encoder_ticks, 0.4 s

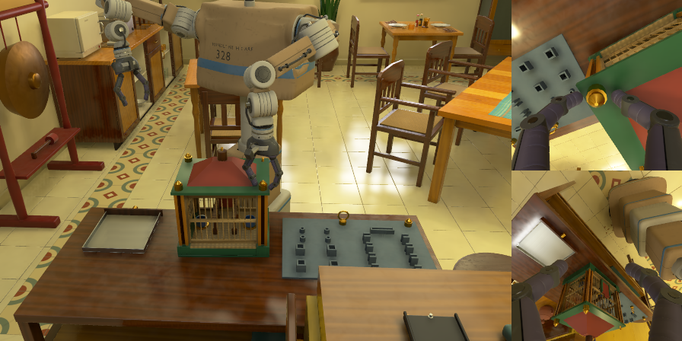R joints 132 60 -125 127 -65 20 -8, 325 -303 359, 7 24 -97, -96 26 0, 69, tips 0 -43 146, 0 42 147. L joints 102 22 -125 66 -65 22 -132, 486 296 249, -1 0 -100, 3 -100 0, 33, tips 0 26 146, 0 -24 147. Torso joints 734. Base. Camera 1432 790 854, -78 -42 -47, -47 88 -1
3551,2729,627,3493,1304,2273,1961,69,0,-43,146,0,42,147,3204,2295,620,2799,1303,2300,543,33,0,26,146,0,-24,147,734,0,0,2048

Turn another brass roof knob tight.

3547,2729,626,3494,1306,2267,1960,69,0,-43,146,0,43,147,3149,2314,745,2755,1215,2226,1049,34,0,26,146,0,-25,147,737,0,0,2048
